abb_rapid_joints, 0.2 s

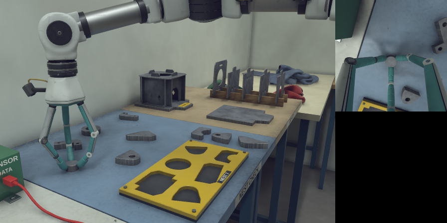R joints 96 4 -110 54 -75 76 -33, 632 77 877, 0 0 -100, -17 -99 0, 25, tips 0 -19 198, 16 10 199, -16 9 199. Torso joints 348. Base. Camera 153 537 1185, 43 -86 -28, -89 -45 0
MoveAbsJ [95.8,4.3,-110.4,53.9,-75.1,76.0,-33.0], vmax, fine, tool0;
g_MoveTo 25.1;
Set_thumb [0.0,-19.4,198.4];
Set_index [16.2,9.8,198.6];
Set_middle [-16.1,9.3,198.6];
Set_torso [347.7];
Set_base [0.0,0.0,0.0];

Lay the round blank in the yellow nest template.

g_MoveTo 10.3;
Set_thumb [0.0,-10.6,196.1];
Set_index [4.4,1.9,194.6];
Set_middle [-3.1,2.3,194.6];
Set_base [0.0,0.2,0.0];
